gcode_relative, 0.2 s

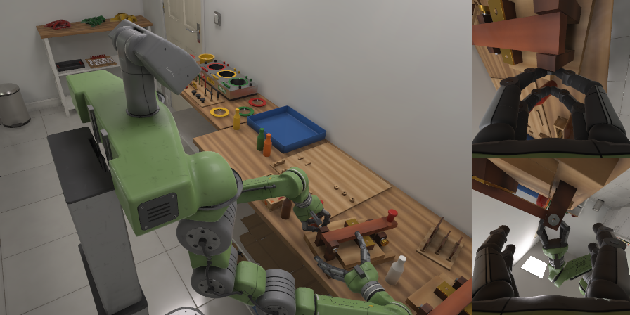R 516 -250 117, 25 96 -13, -89 17 -43, 126, tips 18 -74 146, 18 74 146, -18 74 146, -18 -74 147. L 552 -117 94, 50 -13 -86, -83 20 -51, 8, tips 18 12 145, 18 -12 145, -18 -6 145, -18 4 145. Base. Camera -140 -634 961, 44 67 -59, 85 -52 4

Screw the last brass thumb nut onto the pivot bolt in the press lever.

T1 G91 G1 X-0.3 Y-2.1 Z0.9 A-0.3 B0.1 C0.0 S126.1
T1 M100 (thumb) 0.3 5.1 0.3
T1 M100 (index) 0.0 -3.4 0.3
T1 M100 (middle) 0.0 -3.4 0.3
T1 M100 (ring) 0.0 3.2 0.1
T2 G91 G1 X0.0 Y0.0 Z0.0 A0.0 B0.0 C0.0 S0.0
T2 M100 (middle) 0.0 0.4 1.2
